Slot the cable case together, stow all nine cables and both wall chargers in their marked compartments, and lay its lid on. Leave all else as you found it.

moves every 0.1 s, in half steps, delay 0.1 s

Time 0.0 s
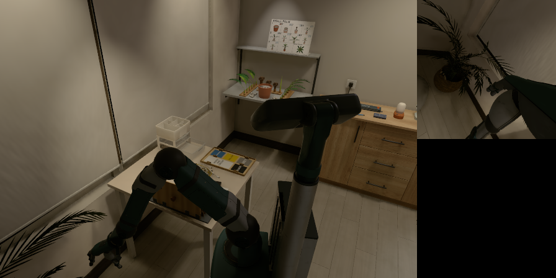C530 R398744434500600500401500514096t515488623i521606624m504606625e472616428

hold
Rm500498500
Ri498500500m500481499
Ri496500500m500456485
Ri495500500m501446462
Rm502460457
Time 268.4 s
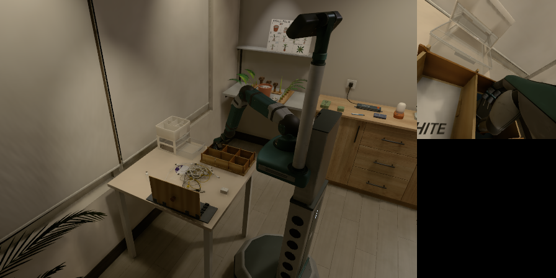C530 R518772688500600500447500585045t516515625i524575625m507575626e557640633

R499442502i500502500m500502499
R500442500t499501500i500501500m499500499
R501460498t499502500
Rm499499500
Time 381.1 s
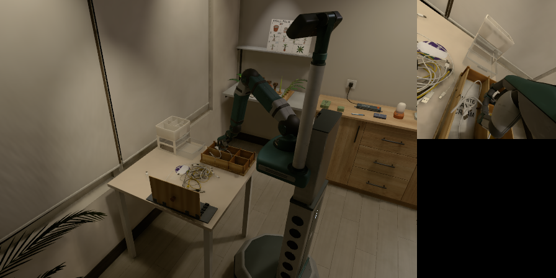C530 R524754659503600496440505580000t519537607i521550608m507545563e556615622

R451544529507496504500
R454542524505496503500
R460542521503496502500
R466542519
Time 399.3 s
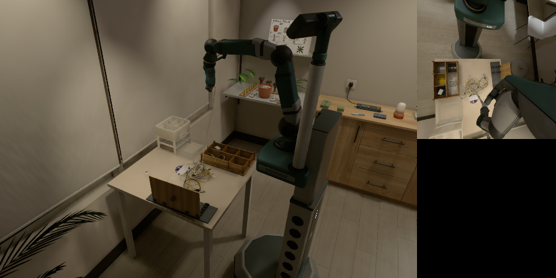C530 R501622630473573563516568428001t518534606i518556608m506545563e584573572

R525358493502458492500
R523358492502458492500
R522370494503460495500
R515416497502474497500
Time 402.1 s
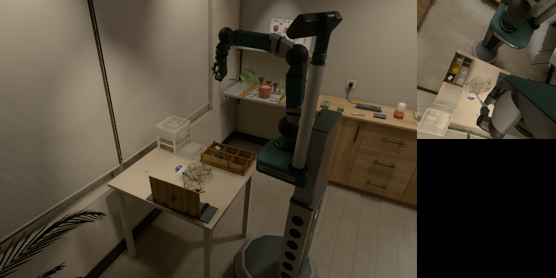C530 R509608627448564557535577446001t518534606i518556608m506545563e597570565

R497540501
R499660502
R504656500
R504524498
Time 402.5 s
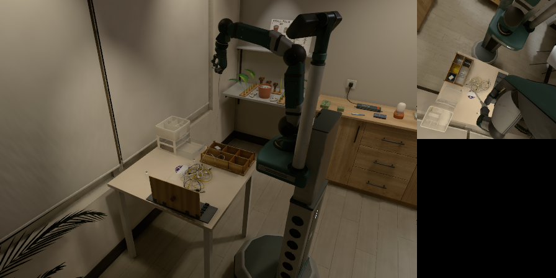C530 R509613627448564557535576446001t518534606i518556608m506545563e598570564

R499390497
R499324497
R500364500
R498500503
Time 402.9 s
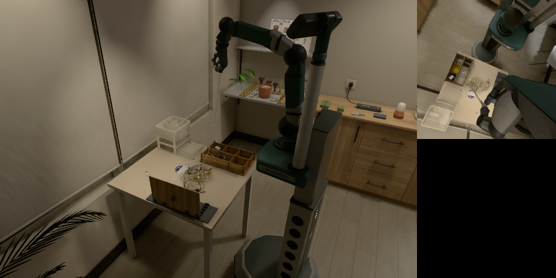C530 R509596627448564557535577446001t518534606i518556608m506545563e594571566

R498630503
R504610500
R505472499
R500368500
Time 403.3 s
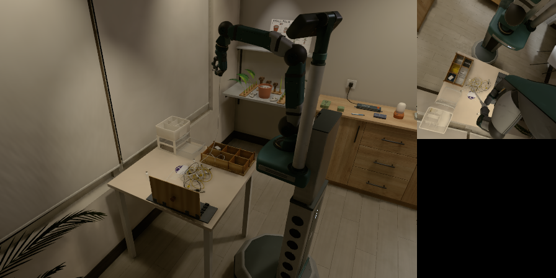C530 R509606627448564557535577446001t518534606i519556608m506545563e597570565

R498344499
R497360501
R499412502
hold
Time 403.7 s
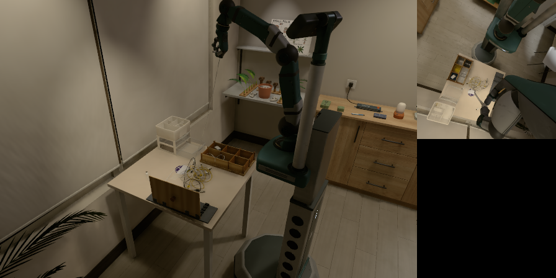C530 R509576627448564556535577446001t518534606i519556608m506545563e583573573

R502496504
hold
hold
hold
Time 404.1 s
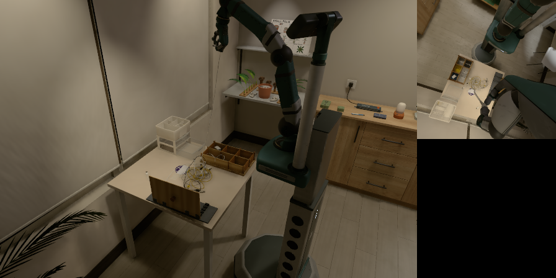C530 R509574627448564557535577446001t518534606i518556608m506545563e583573573

hold
hold
R500500500
hold
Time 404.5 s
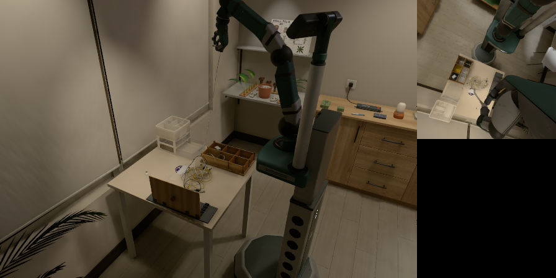C530 R509574627448564557535577446001t518534606i518556608m506545563e583573573

hold
hold
hold
hold
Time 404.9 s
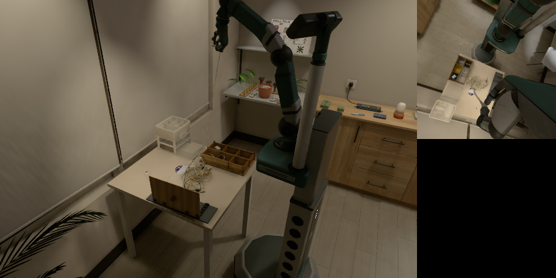C530 R509574627448564557535577446001t518534607i518556608m506545563e583573573

hold
hold
hold
hold
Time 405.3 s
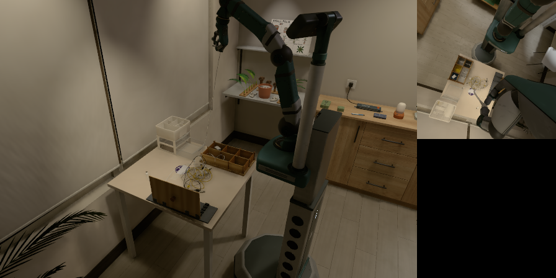C530 R509574627448564557535577446001t518534607i518556608m506545563e583573573

hold
hold
R500556500
R500614500
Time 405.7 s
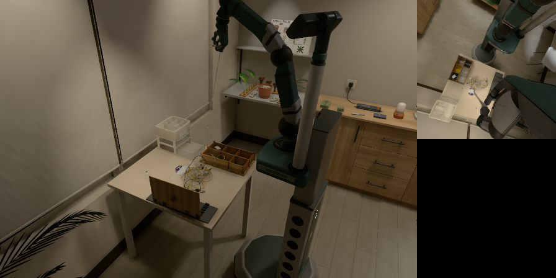C530 R509574627448564557535577446001t518534607i518556608m506545563e583573573

R504644498
R504646498
R501604498
R499496497
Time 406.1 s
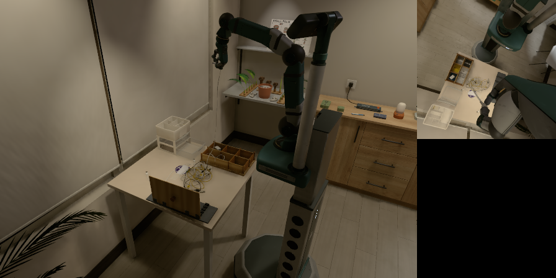C530 R509604627448564557535577446001t518534607i518556608m506545563e596570565

R499400497
R501358498
R499356502
R512414500501502503500
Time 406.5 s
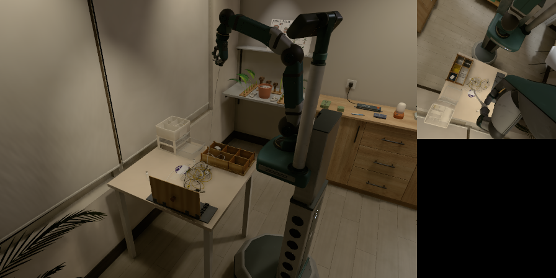C530 R509588627448564557535577446001t518534607i518556608m506545563e592571568

R534504494503504506500
R555568486506504510500
R564588482506504510500
R558592483507506508500
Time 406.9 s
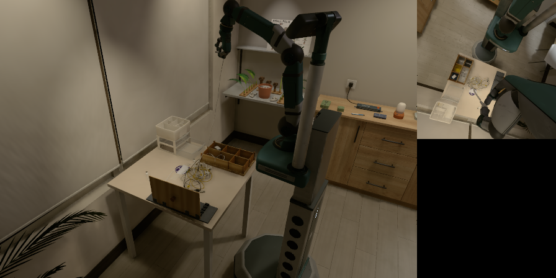C530 R516586625446559560530580448001t518534607i518556608m506545563e602570561

R544552488505504507500
R526452492
R511366497
R499342502
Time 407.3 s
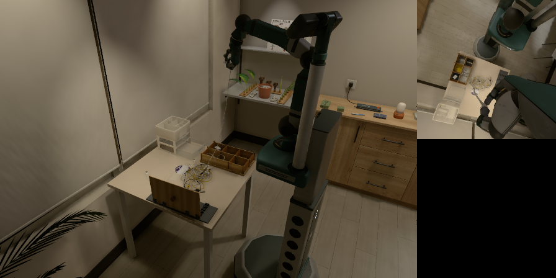C530 R524587623445555563525583450001t518534607i518556608m506545563e608571557

R495354504
R498400503
R501456503500502500500
R502490504
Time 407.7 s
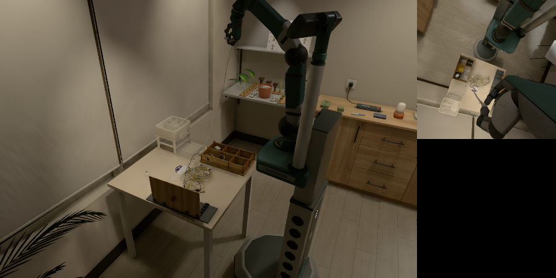C530 R523563623445556562526582449001t518534607i518556608m506545563e596570565

hold
hold
hold
hold
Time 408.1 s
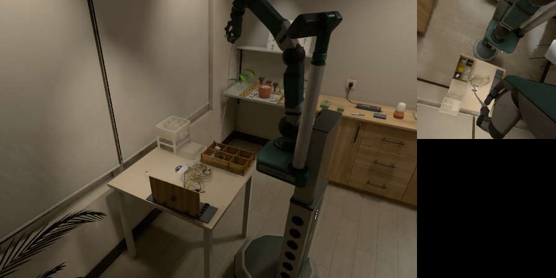C530 R524562623446556563525582449001t518534607i518556608m506545563e595571566

hold
hold
hold
hold
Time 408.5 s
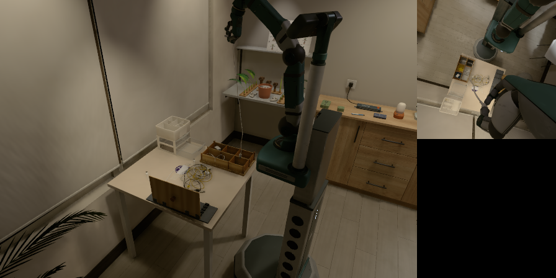C530 R524562623446556563525582449001t518534607i518556608m506545563e595571566

hold
hold
hold
hold
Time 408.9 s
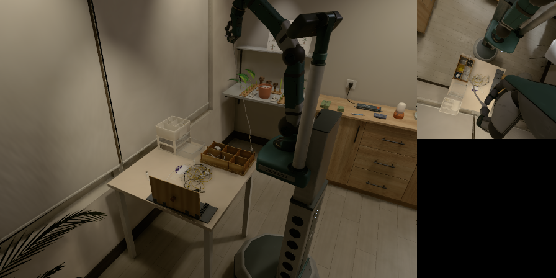C530 R524562623446556563525582449001t518534607i518556608m506545563e595571566

hold
hold
hold
hold
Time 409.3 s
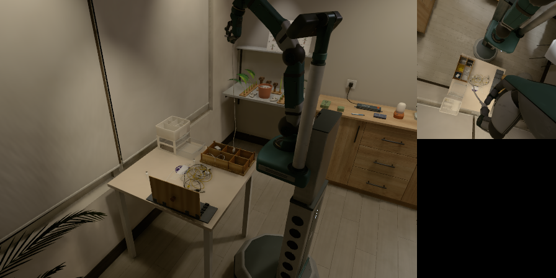C530 R524562623446556563525582449001t518534607i518556608m506545563e595571566

hold
hold
hold
hold
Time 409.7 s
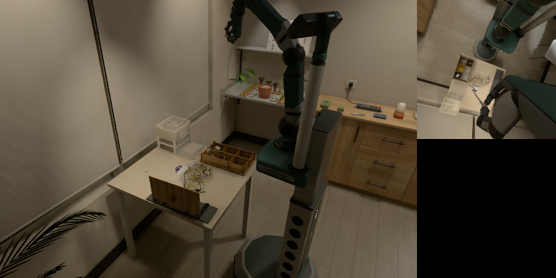C530 R524562623446556563525582449001t518534607i518556608m506545563e595571566

hold
hold
hold
hold
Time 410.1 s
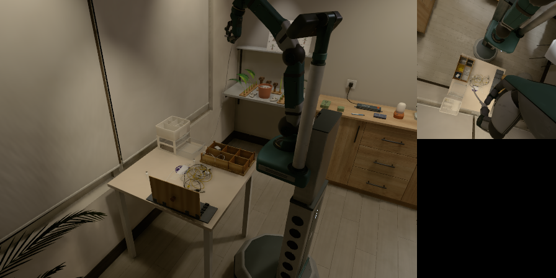C530 R524562623446556563525582449001t518534607i518556608m506545563e595571566

hold
hold
hold
hold
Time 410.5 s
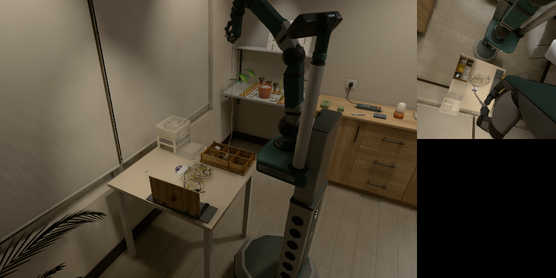C530 R524562623446556563525582449001t518534607i518556608m506545563e595571566

hold
hold
hold
hold
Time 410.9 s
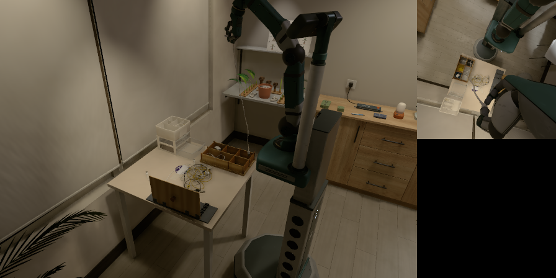C530 R524562623446556563525582449001t518534607i518556608m506545563e595571566

hold
hold
hold
hold
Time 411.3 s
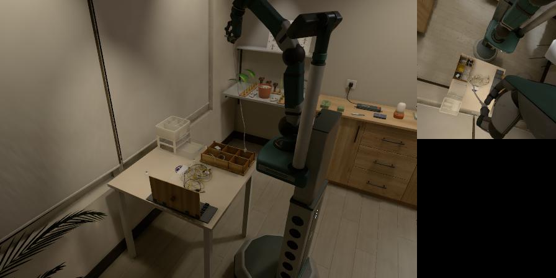C530 R524562623446556563525582449001t518534607i518556608m506545563e595571566

hold
hold
hold
hold
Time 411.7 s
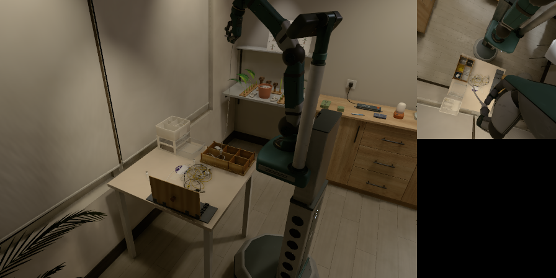C530 R524562623446556563525582449001t518534607i518556608m506545563e595571566

hold
hold
hold
hold
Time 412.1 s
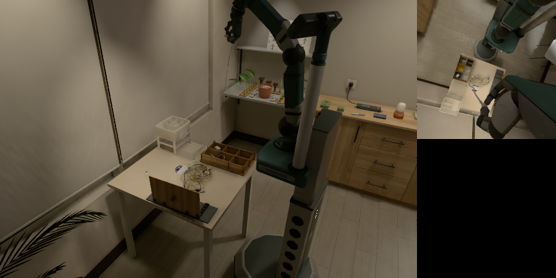C530 R524562623446556563525582449001t518534607i518556608m506545563e595571566

hold
hold
hold
hold
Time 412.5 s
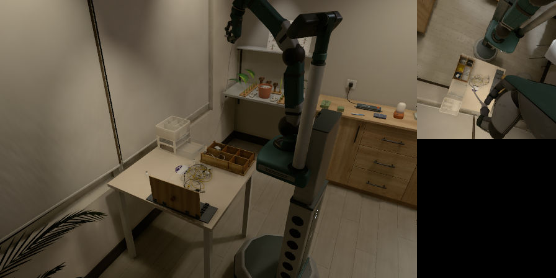C530 R524562623446556563525582449001t518534607i518556608m506545563e595571566

hold
hold
hold
hold
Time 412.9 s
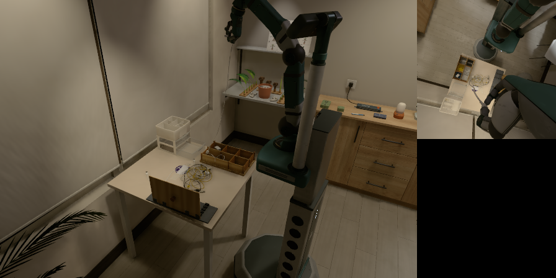C530 R524562623446556563525582449001t518534607i518556608m506545563e595571566

hold
hold
hold
hold
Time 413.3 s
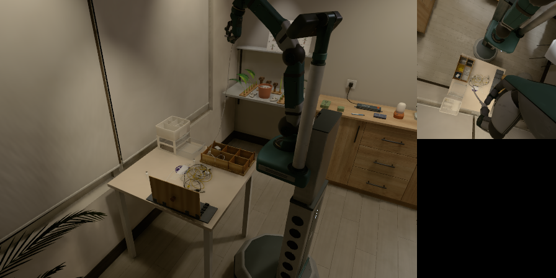C530 R524562623446556563525582449001t518534607i518556608m506545563e595571566

hold
hold
hold
hold
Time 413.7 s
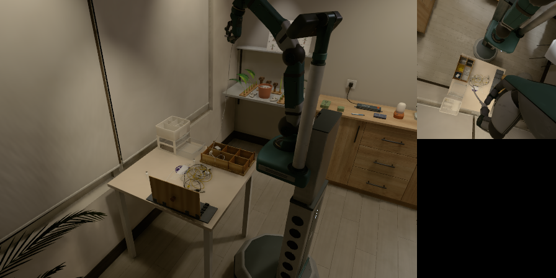C530 R524562623446556563525582449001t518534607i518556608m506545563e595571566

hold
hold
hold
hold
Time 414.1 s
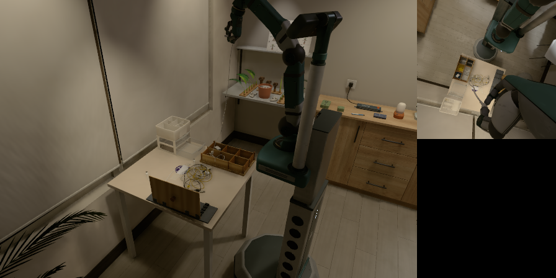C530 R524562623446556563525582449001t518534607i518556608m506545563e595571566

hold
hold
hold
hold
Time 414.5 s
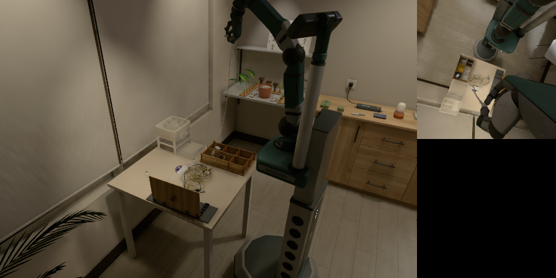C530 R524562623446556563525582449001t518534607i518556608m506545563e595571566

hold
hold
hold
hold
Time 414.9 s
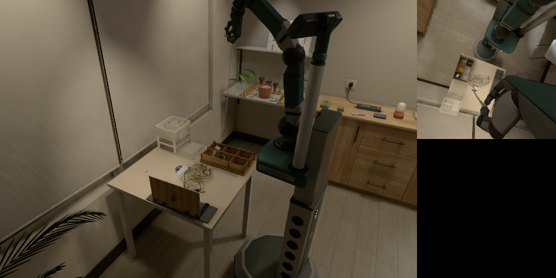C530 R524562623446556563525582449001t518534607i518556608m506545563e595571566

hold
hold
hold
hold
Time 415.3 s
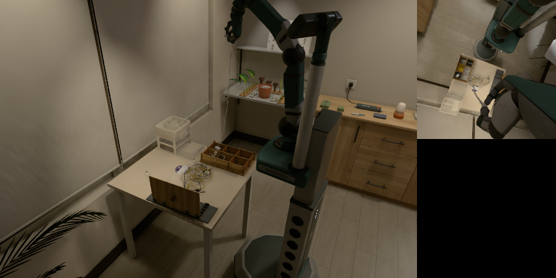C530 R524562623446556563525582449001t518534607i518556608m506545563e595571566

hold
hold
hold
hold
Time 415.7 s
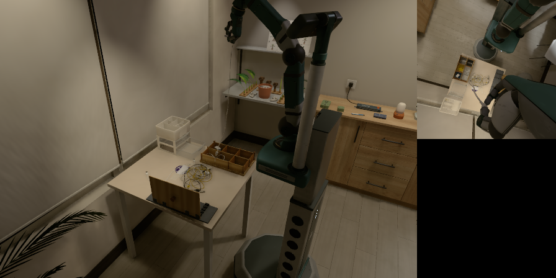C530 R524562623446556563525582449001t518534607i518556608m506545563e595571566

hold
hold
hold
hold
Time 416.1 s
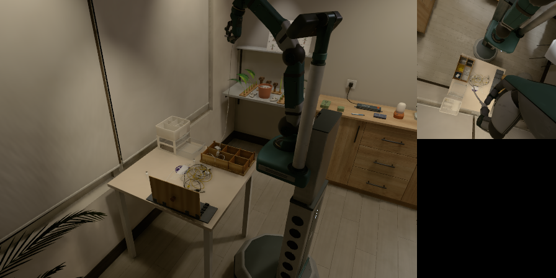C530 R524562623446556563525582449001t518534607i518556608m506545563e595571566

hold
hold
hold
hold
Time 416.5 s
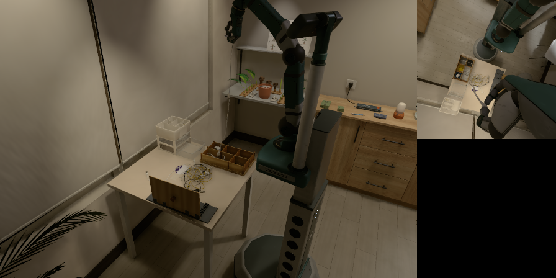C530 R524562623446556563525582449001t518534607i518556608m506545563e595571566

hold
hold
hold
hold
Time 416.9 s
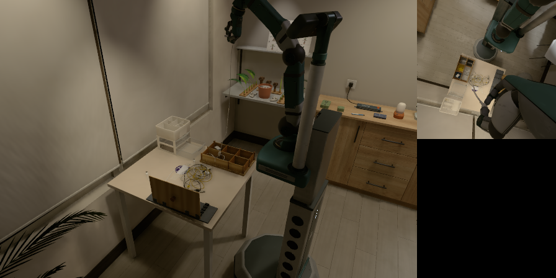C530 R524562623446556563525582449001t518534607i518556608m506545563e595571566

hold
hold
hold
hold
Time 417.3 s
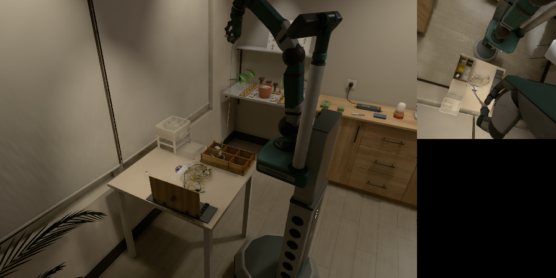C530 R524562623446556563525582449001t518534607i518556608m506545563e595571566

hold
hold
hold
hold
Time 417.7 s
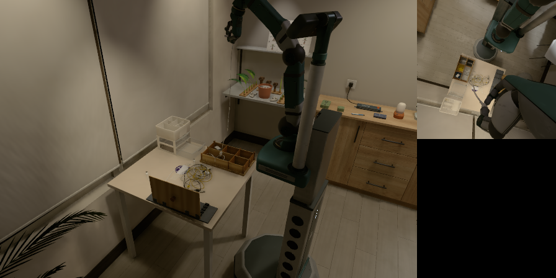C530 R524562623446556563525582449001t518534607i518556608m506545563e595571566

hold
hold
hold
hold
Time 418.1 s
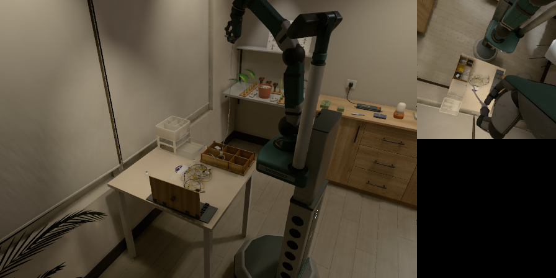C530 R524562623446556563525582449001t518534607i518556608m506545563e595571566

hold
hold
hold
hold
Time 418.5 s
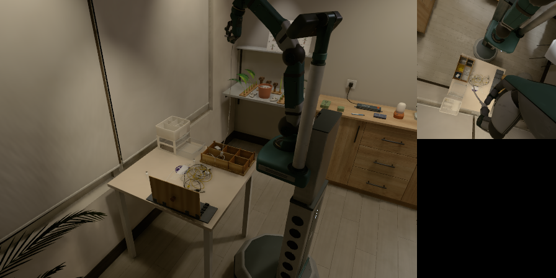C530 R524562623446556563525582449001t518534607i518556608m506545563e595571566

hold
hold
hold
hold
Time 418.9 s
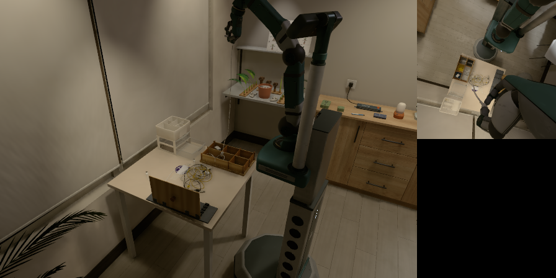C530 R524562623446556563525582449001t518534607i518556608m506545563e595571566

hold
hold
hold
hold
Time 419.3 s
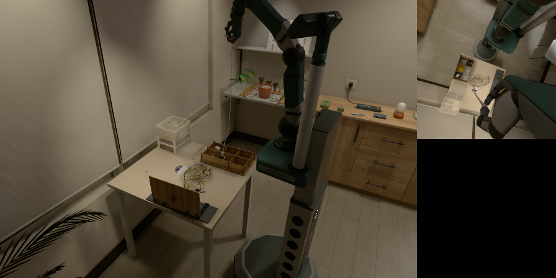C530 R524562623446556563525582449001t518534607i518556608m506545563e595571566

hold
hold
hold
hold
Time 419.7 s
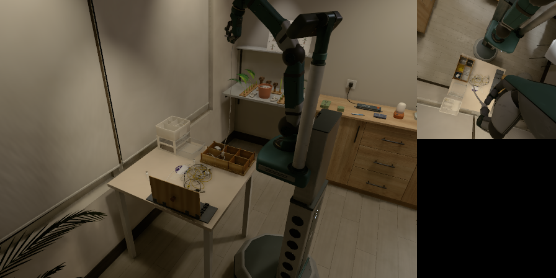C530 R524562623446556563525582449001t518534607i518556608m506545563e595571566

hold
hold
hold
hold
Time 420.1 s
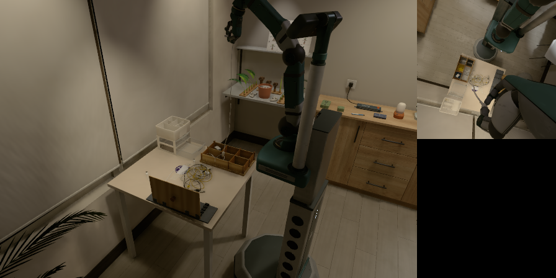C530 R524562623446556563525582449001t518534607i518556608m506545563e595571566

hold
hold
hold
hold
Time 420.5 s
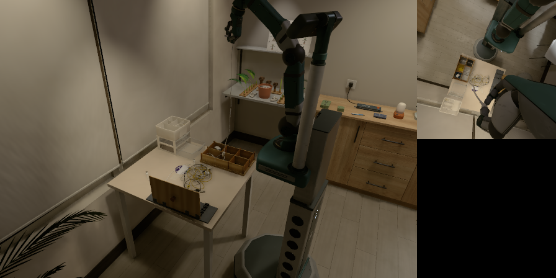C530 R524562623446556563525582449001t518534607i518556608m506545563e595571566

hold
hold
hold
hold
